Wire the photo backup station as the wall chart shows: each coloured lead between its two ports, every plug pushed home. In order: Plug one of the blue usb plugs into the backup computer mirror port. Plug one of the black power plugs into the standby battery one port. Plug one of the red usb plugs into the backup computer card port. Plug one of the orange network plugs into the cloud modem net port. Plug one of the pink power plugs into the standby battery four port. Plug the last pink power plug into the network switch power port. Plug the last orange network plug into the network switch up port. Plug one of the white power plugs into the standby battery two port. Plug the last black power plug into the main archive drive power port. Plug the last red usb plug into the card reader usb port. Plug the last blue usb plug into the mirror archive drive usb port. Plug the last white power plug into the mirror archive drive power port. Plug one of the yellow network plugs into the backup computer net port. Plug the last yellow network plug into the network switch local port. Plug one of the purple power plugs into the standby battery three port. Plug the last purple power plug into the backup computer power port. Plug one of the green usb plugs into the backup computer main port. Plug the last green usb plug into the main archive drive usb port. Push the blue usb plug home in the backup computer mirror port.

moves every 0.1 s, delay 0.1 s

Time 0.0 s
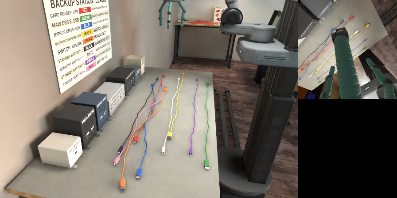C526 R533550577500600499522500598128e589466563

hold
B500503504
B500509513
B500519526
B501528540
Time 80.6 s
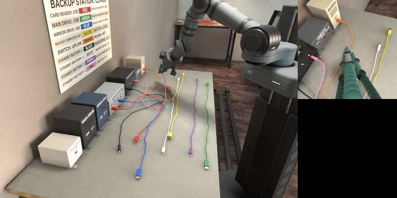C526 R521615572466567566562463569013e562513501

R489501506500482500500
R489501506500482500500
R490500505499481501500
R490500504499481501500
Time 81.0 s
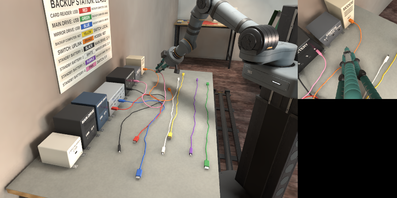C526 R516615575450567555541462583013e567514508

R489501504499481501500
R489501504499481501500
R489500504500481501500
R489499505500482500500
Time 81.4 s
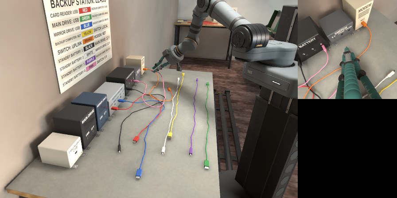C526 R512615576437567539517463591013e570514520

R488499505499482500500
R487501505499483501500
R483505506500486501500
R479508506500491500500
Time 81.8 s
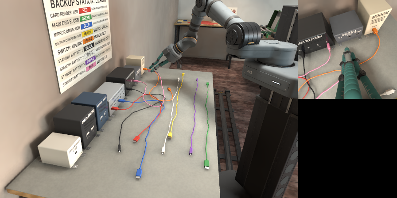C526 R506615579429567522494463593013e571515532

R478508505500495500500
R482508504
R490505503
R496501502
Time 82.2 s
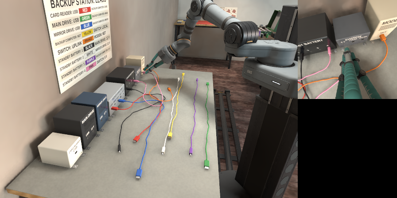C526 R498619580428567517487463592013e566520538

hold
hold
hold
R500501500
R499502500
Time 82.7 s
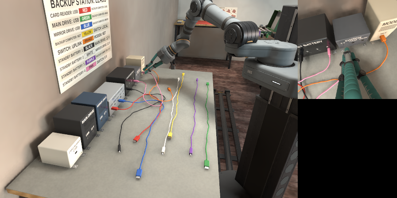C526 R497619581428567517488463592013e566521538

R496508498
R493514497500499500500
R491516496
R492514497
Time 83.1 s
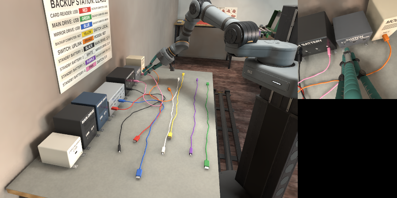C526 R496622580428567517487463592013e564524538

R492510498
R493505500
R494502501
R494500502
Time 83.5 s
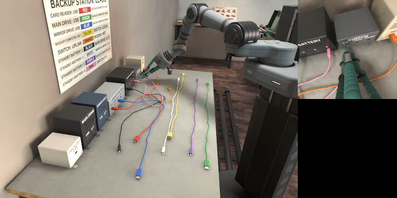C526 R492627579428567516487463592013e562528538

R494500501
R493500501
R492500502
R490500502
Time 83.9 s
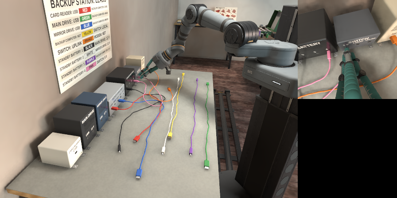C526 R490627580428567517487463592013e560529538

R488500503
R487500503
R487500503
hold
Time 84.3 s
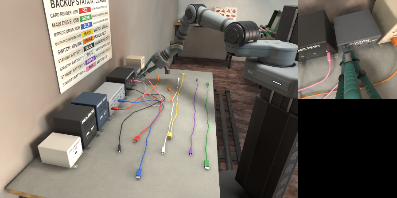C526 R488627580429568516486464592013e559529539

hold
R496500501
R501500499
R502499499
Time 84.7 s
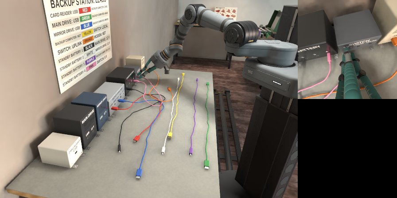C526 R488627580429568516486464592013e559529539

hold
hold
R502499499500500500511
hold
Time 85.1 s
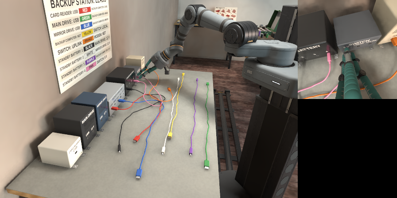C526 R488627580428567517487463592013e560529538

R501500500
hold
hold
hold
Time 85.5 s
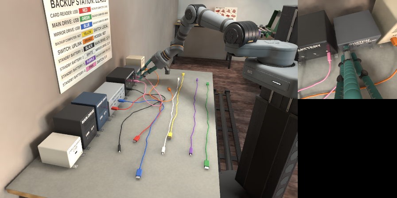C526 R489627580428567517487463592024e560529538

R509491498500500500504
R519481495
R524476493500502500500
R524479491500504500500
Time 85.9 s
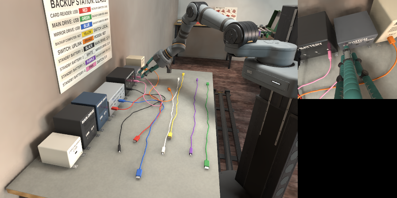C526 R493623579428567517487463592028e562525537

R521485489499508500500e512482476
R519491486499513500500e508488468
R519495483500516500500e505490464
R519497483500517500500
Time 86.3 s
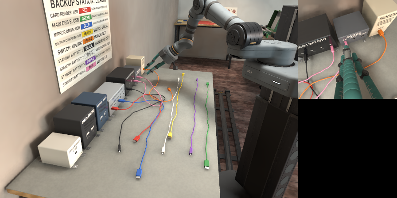C526 R502616575430567526499463593028e567516528

R519499484500518500500
R519500484500519499500
R519500483500519499500
R519500482500519499500
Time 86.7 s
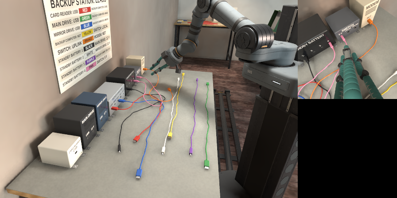C526 R510615567439566543523463590028e569514512

R519500483500519499500
R519501484500519499500
R519501484500519500500
R519501484500519499500
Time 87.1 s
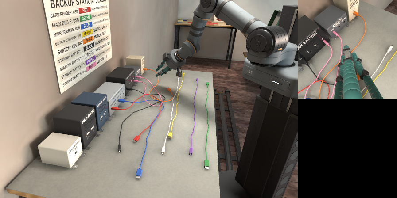C526 R518615560453567557546464581028e568512497

R518503483501519499500
R519508482500519499500
R520513482500519499500
R520516482500518499500
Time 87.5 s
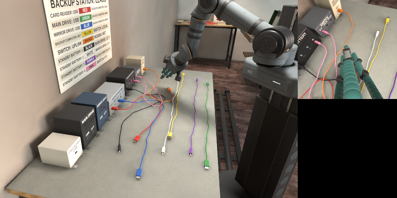C526 R526616553470567568566464565028e564512488

R517516484500515499500
R512513488501512499500
R507507494
R503503497500502500500
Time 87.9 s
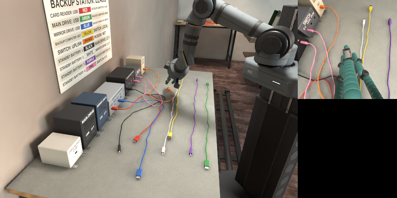C526 R533622546486567573579463549028e558517482

hold
hold
hold
R499511503500497500500
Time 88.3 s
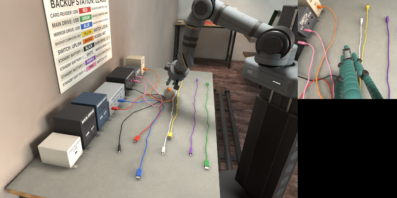C526 R534623545487567573580463548028e557517481

R500520506500494500500
R501522506500495500500
R500519503500496500500
R500514500
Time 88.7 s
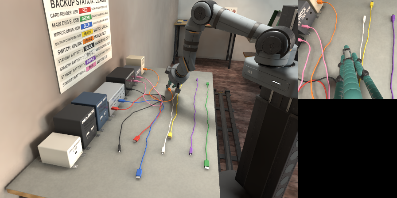C526 R534630547483567573577463552028e558523485

R500509500
R499504500
R500503500
hold
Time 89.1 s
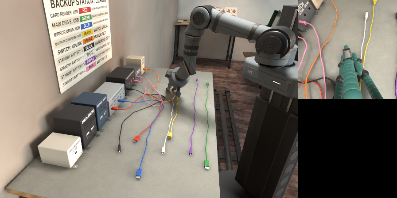C526 R534634548482566572576463553028e558527486

hold
R500504500499500500490
R500504500499500500490
R500505500499500500490
R498504500500499500476
hold
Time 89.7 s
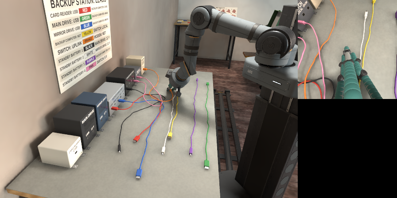C526 R534634548482567572576463553020e558527486

hold
R499502500499500500500
hold
hold
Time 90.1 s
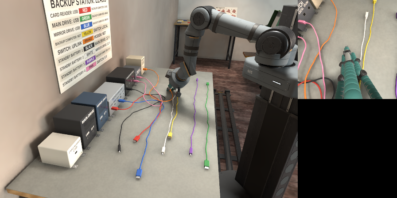C526 R534634548482567572576463554018e558528486

R499490501
R498477503500498500500
R496470510500494500500
R494471517500491500500
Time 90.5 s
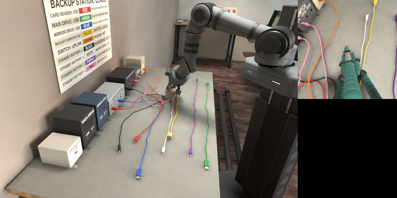C526 R533630548480567572575463555018e559523486

R490474524500487500500
R487478528500484500500
R487483530500482500500
R487489530500482501500
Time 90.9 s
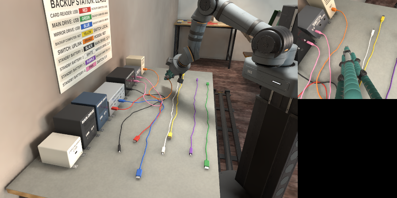C526 R529618558468567567564462567018e566513493

R487494530499482501500
R488498529499482500500
R488500529500482500500
R488501528500482501500
